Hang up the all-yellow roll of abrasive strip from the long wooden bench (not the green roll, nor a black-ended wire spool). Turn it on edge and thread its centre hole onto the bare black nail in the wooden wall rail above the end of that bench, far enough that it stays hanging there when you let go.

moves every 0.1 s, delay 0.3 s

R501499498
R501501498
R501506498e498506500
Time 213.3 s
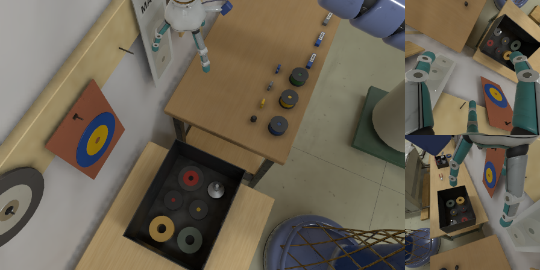C569 R488655374500600500457500410142t500418647i571541647m429541647e552592362

R501514498e498514500
R501523498e499524500
R500530498e499531500
R500536498e499535500
R501538498e500537501
R501533499e499533501
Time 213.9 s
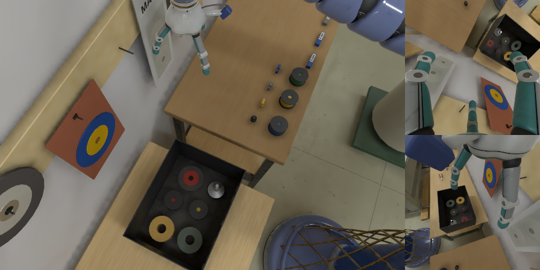C569 R488658374500600500457500410142t500418647i571541647m429541647e552596362

R501529499e499530501
R501526498e499527500
R501528498e499528500
R501529498e499530500
R501529498e499530500
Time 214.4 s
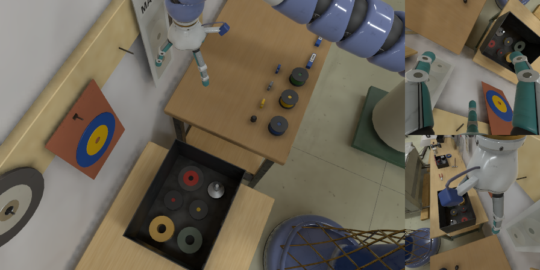C569 R488672374500600500457500410142t500418647i571541647m429541647e552609363

R501526498e498528500
R501519498e498522500
hold
hold
hold
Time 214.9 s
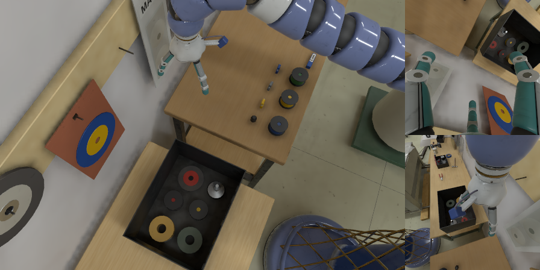C569 R488684374500600500457500410142t500418647i571541647m429541647e552621363

hold
R500501497t500501500
R496505493500500502500
R492511486501501503500i499500500m501500500
R485522476501502506500t500505502i493496503m507496503
R479531467501503507500t500503500i497498500m503498500
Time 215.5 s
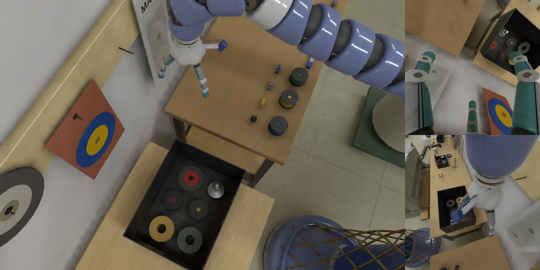C569 R488687374500600500457500410142t500418647i571541647m429541647e552624363

R474539458501503509500t500507502i491495503m509495503
R471542454501504511500t500501499i500500499m500500499
R471545449501504512500t500507502i490494503m510494503
R473544448501504512500t500500499i501500498m499500498
R480534459t500507501i490494502m510494502
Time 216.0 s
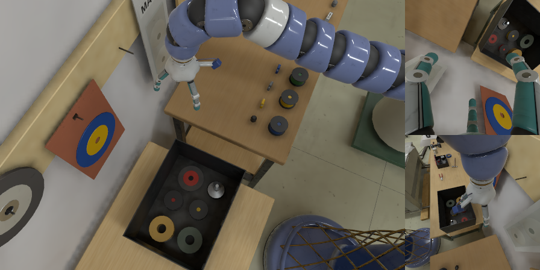C569 R482696365494600501455498411136t500423648i566538648m434538648e551632358

R486522471500502506500t500498498i504503497m496503497
R492512483500501504500t500507501i492496501m508496501
R495508487t500496498i506504497m494504497
R497507489500500503500
R497507489i507504498
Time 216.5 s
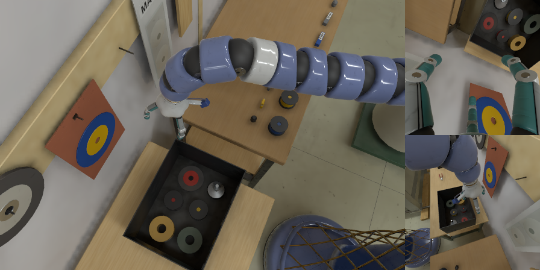C569 R472711349482598502451493413121t500429648i558534649m441534649e551643347

R497507490500501502500
R497507490t500499500
R497506490500501502500m499500500
R496506488500500502500
R496506488
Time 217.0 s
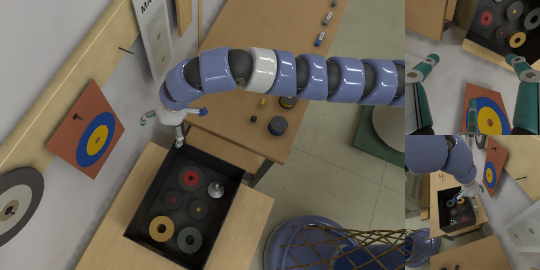C569 R470714345479598502451491413132t500426646i564537647m436537647e552646345

R496507489500500502500t500502500i499499500m501499500
R496508488t500505501i496497501m505497501
R497510487499501502500t500502500i499499500m502499500
R497511485
R497512484499502502500m499501500e493568466
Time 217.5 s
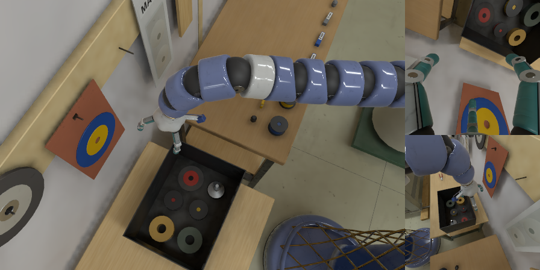C569 R468717341477597502451490414133t500425646i564537647m435537646e551647343

R496513483e493566460
R496514484500502502500e493559460
R498518484499503502500e495554461
R498523480499504502500t500502501i498499501m502499501e495549459
R497529472499504502500t500507501i493496501m507496501e495546455
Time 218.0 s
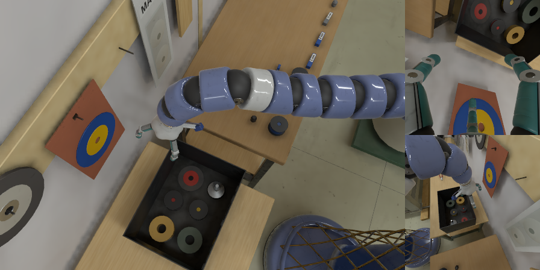C569 R466720336475597501451488414129t500427647i563536647m437536647e550657338

R495533464499503503500t500502500i498499500m502499500e496543452
R493535457499503503500t500507501i491495502m509495502e497539451
R493540450499503503500t500501500i497499500m503498500e497538450
R494544444498504502500t500508501i488493501m512493501e499537450
R496545441498504502500t500500499i499499500m501499500e501535451
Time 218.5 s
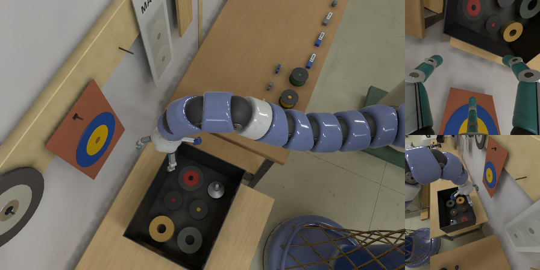C569 R464729328472596500448485416120t500432647i559534648m441534648e549675323

R500546439498504501500t500507500i492495500m508495500e503533452
R502546439498504500500t500496499i507504498m493504498e504530456
R504546439498504499500e504528459
R506547439498504498500e503527461
R507548442499504498500
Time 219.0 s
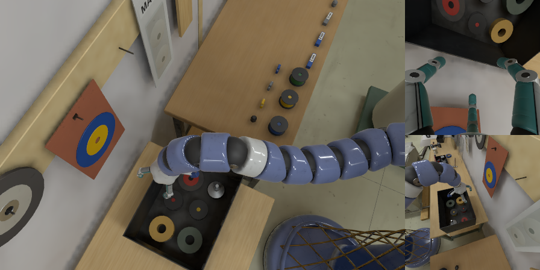C569 R462746307470595499445482419106t500437647i552530648m448530648e549689303

R507552446499504497500
R503557454499503498500
R499562463499502498500
R495562474499502499500
R491561484
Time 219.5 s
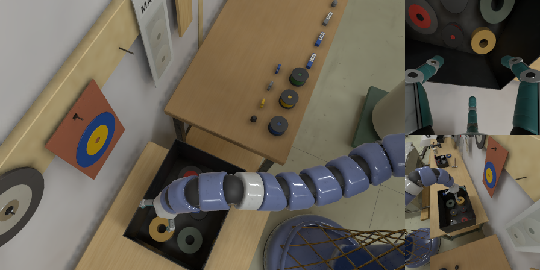C569 R464764284472596499440481422117t500433647i558533647m442533646e550700288

R490554492
R490543497
R494530499
R496516500
hold
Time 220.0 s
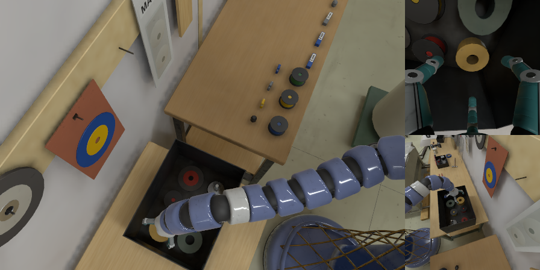C569 R462789274474597499438482424118t500433647i558533646m442533646e545710286

hold
hold
hold
hold
hold
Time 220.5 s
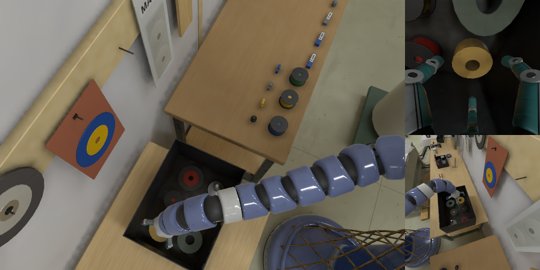C569 R460796274474597498438482424118t500433647i558533646m442533646e542712288

R501499498
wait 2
R499504499
R497511499
R496520499
R496526499500500499500
R498528498
